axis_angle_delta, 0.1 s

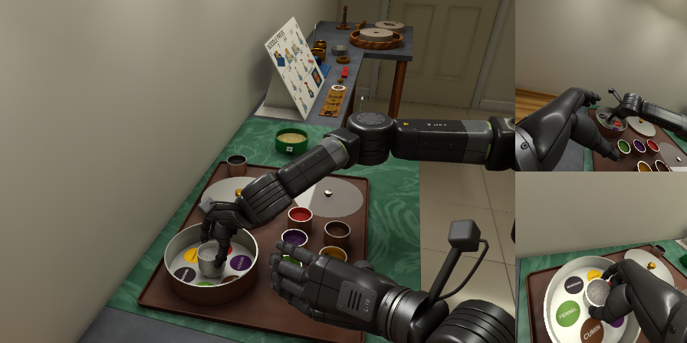R 698 -99 57, 26 16 -95, 51 -86 0, 34, tips 15 13 124, 16 79 126, 6 45 63, -10 43 56, -22 42 51. L 501 122 260, 13 -86 -50, -97 0 -24, 96, tips 15 12 123, 21 -106 124, 4 -106 125, -13 -107 122, -28 -104 102. Camera 565 547 676, 4 -84 -54, -100 -5 -1

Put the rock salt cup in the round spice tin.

right position: 0.0 0.0 -1.1; gripper: 2.0; thumb: 0.1 2.3 -0.4; index: 0.2 -2.1 -0.3; middle: 0.0 0.0 0.0; ring: 0.0 0.0 0.0; little: 0.0 0.0 0.0
left position: 0.0 0.0 0.0; rotation: 0.62 -0.77 -0.15 0.1
